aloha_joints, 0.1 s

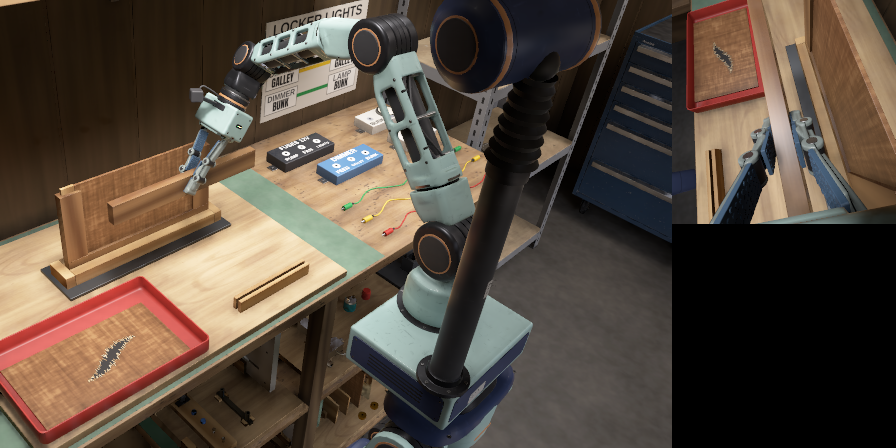R joints 5 35 4 87 38 65 70, 580 142 219, 0 59 -81, 100 0 0, 18. Torso joints 410. Base. Camera -397 898 1026, 49 -64 -58, -73 -67 12
[0.089, 0.611, 0.069, 1.513, 0.661, 1.139, 1.220, 0.13, 0.410, 0.000, 0.000, 0.000]

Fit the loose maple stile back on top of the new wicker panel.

[0.041, 0.622, 0.068, 1.373, 0.645, 1.216, 1.335, 0.00, 0.410, 0.000, 0.000, 0.000]
